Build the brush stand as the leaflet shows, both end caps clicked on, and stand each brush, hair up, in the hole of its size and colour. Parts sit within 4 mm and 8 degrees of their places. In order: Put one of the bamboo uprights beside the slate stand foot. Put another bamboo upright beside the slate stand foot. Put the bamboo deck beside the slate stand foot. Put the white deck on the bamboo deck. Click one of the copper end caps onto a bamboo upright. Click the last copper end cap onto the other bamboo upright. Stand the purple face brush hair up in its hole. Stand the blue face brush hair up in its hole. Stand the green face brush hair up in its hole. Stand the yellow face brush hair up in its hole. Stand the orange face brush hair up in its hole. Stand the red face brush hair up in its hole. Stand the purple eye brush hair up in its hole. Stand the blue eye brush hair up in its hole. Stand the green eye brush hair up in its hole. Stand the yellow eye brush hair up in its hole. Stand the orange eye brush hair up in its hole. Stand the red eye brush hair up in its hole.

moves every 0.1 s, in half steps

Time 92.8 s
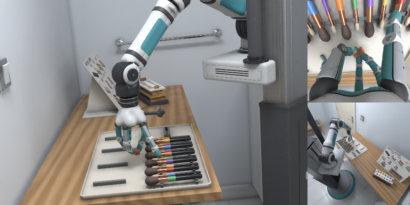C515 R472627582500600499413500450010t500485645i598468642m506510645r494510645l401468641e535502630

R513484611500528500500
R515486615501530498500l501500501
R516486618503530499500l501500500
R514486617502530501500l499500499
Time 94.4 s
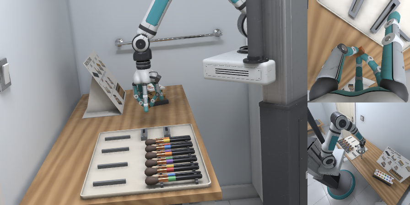C515 R482617682500600499407500537010t500485646i597469642m506510645r494510645l410471644e545473679

R515486615502530501500
R517486616503530499500m490475481r510474479l501500501
R515486615501530498500
R515486615500530500500
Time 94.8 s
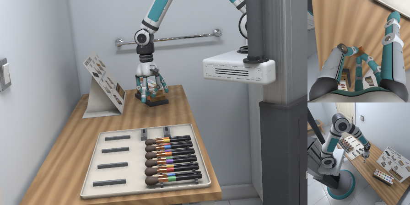C515 R485614707500600499418501557010t500485646i597469642m506510645r494510645l410471645e548472690

R515488615502530501500
R517488616503530499500
R515486615503530499500
R515486615501530498500
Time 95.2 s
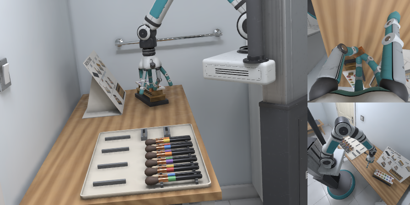C515 R488612729500600500431500572010t500485646i597469642m506510645r494510645l411471645e550473700

R515486615500530500500m491475482r509473479
R517486616502530501500
R517490609503530499500
R514496600503526499500
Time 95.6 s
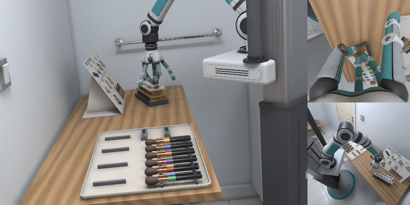C515 R490610753500600500449500586010t500485646i597469642m506510645r494510645l411471645e551477710

R510504580502522501500
R509510557502516501500
R508512535500508500500
R504512515500504500500t500533473m492475482r508473479
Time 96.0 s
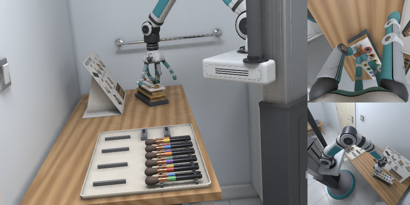C515 R492612767500600499460501591010t500485646i597469642m506510645r494510645l411471645e550481717

R502508504
R503504499
hold
Rm493475483
hold
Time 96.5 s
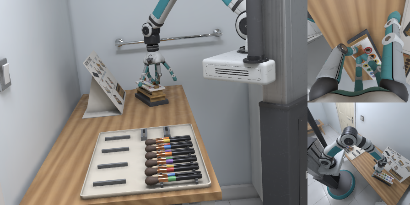C515 R492613767500600500460500592010t500485646i597469642m507510645r493510645l411471645e549482718

hold
hold
R504498498
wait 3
Rm494475484r507473480
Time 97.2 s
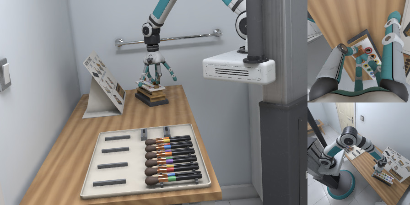C515 R492613767500600500460500592010t500485646i597469642m507510645r493510645l411471645e549482718

hold
hold
hold
hold
R503498499500502500500
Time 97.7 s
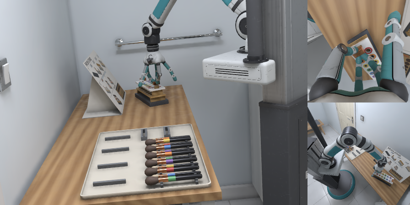C515 R492613767500600500460500592010t500485646i597468642m507510645r493510645l411471645e549482718

R503498502499508502500
R503498502499510502500
R503502502
R503508499
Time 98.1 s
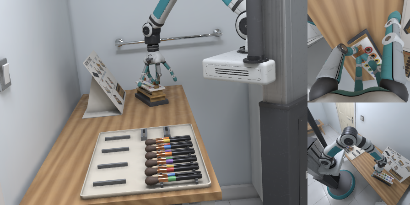C515 R492613767499600499465501594010t500485646i597468642m507510645r493510645l411471645e549482718

R503510499
R503508499t500533472m495475484r506473480
R503508499
R503508499
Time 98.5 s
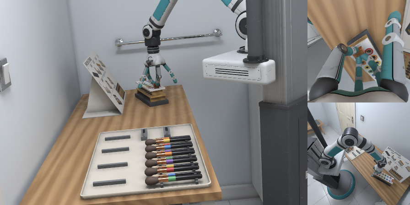C515 R492616767499600499465500594010t500485645i597468642m507510646r493510645l411471645e549483719

R503508499
R503506499
hold
hold
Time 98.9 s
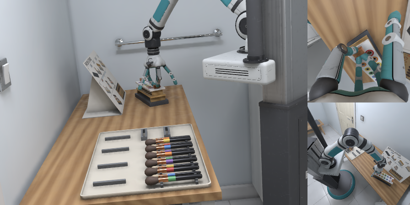C515 R492618767499600499465501594010t500485645i598468642m507510646r493510645l411471645e548484720

hold
R502506501r505472480
R503516502499502502500
R504522501
R503528499
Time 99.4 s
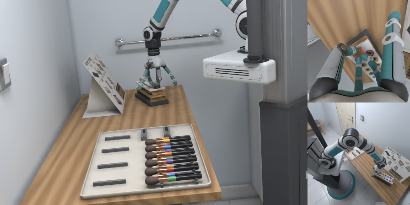C515 R492618768499600499465500594010t500485645i598468642m507510645r493509645l411471645e548484720

R504528498t500532475m483476478r516477479
R505524496
R505512496
R505498496
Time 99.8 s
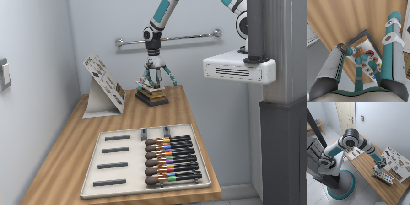C515 R492619768498600499466500594010t500485644i598468642m506510645r494510645l411471645e547485720

R504498498
hold
hold
Rt500525483i501499499m488481485r512482485
Rt500509495i501500500m496493496r504493496
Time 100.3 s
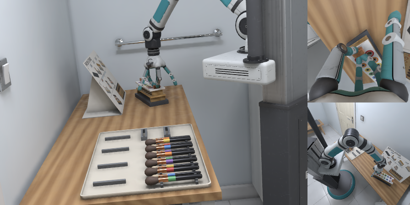C515 R492618767499600499466501594010t500485645i597468642m506510645r494510645l411471645e548484720

R503498499t500499500m500501500r500501500
hold
Rt500500499m500500499r500500499
Rt500500499i499500501m500500499r500500499
Rt500498499i500500501m501502499r499502499
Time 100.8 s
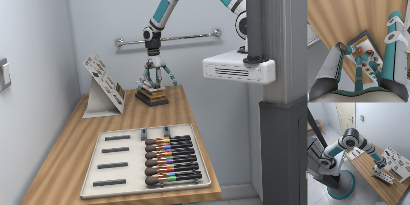C515 R492618767499600499466501594015t500482645i598468641m507512645r493512645l411471645e548484720

Rt500498500i499500501m501502500
Rt500498500i499500500r499502500
Ri505498497m503503501r497503501l492497496
Rt500499501i509497494m504503501r496503502l487496492
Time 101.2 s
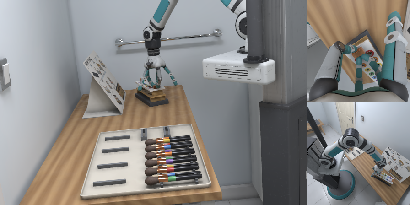C515 R492618767499600499466501594020t500480645i598468641m509514645r491514645l409470645e548484720

Ri511496492m504503501r496503501l487496492
R503496499t500499501i508497493r498502501l489496492
R503486499t500499501i507498494r499502501l489496491
R503474499i506498494r499501501l491497493
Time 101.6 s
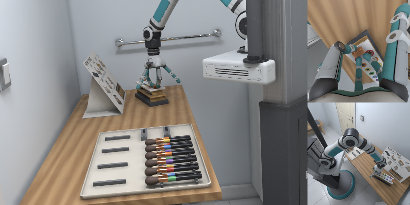C515 R492617767499600499466501594027t500479646i607465634m512517646r488517646l393465635e548484720

R504462501i506498494
R504458501i504499496
R503460499i502499498l499500499
R503468499
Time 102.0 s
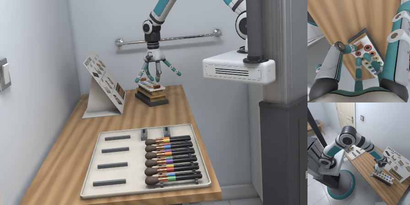C515 R492609767499600499466501594027t500478647i609464632m512517646r487518647l389464631e551480717

R503482499
R502494501i504499496
hold
R503498499
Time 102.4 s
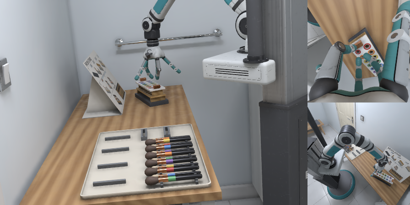C515 R492607768499600499466501594027t500478647i609464632m512517646r487518647l389464631e552479717

Ri503499498
B493498500
Ri503499497 B480496500
B466493500
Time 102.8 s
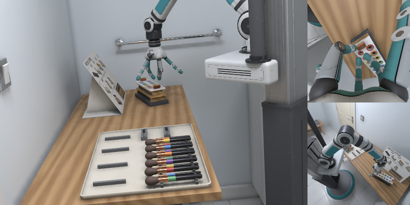C515 R496608765499600498466501594027t500478647i612464630m512517646r487518647l389464631e555479714

B454491500
B446489500
B441488500
B440487500
